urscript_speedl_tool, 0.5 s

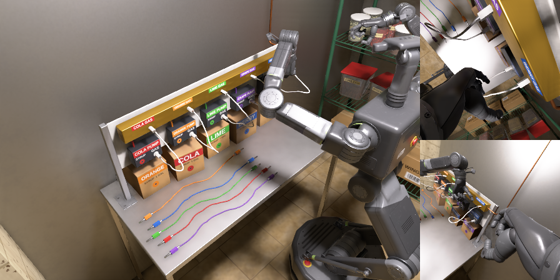R 653 645 1434, -46 88 -12, -86 -41 30, 18, tips 17 24 106, 17 70 108, 6 44 74, -10 40 66, -21 39 59. L 341 729 1376, 54 53 66, 44 -84 32, 50, tips 17 -3 125, 15 -92 125, 7 -43 74, -10 -41 65, -22 -40 58. Base. Camera 1103, -4 64 77, 100 6 0

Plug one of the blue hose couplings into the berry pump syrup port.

speedl(in_tool([0.001, 0.000, 0.000, 0.00, 0.00, 0.00]), a=5) # right
rq_move(207) # right
set_thumb([0.000, 0.000, 0.000]) # right
set_index([0.000, 0.000, 0.000]) # right
set_middle([0.000, 0.000, 0.000]) # right
set_ring([0.000, 0.000, 0.000]) # right
set_little([0.000, 0.000, 0.000]) # right
speedl(in_tool([-0.144, -0.028, -0.127, -0.15, -0.14, 0.34]), a=5) # left
rq_move(121) # left
set_thumb([-0.002, 0.001, 0.000]) # left
set_index([0.000, 0.000, 0.000]) # left
set_middle([0.000, 0.000, 0.000]) # left
set_ring([0.000, 0.000, 0.002]) # left
set_little([0.001, 0.003, 0.004]) # left
set_base([0.000, 0.000, 0.000])
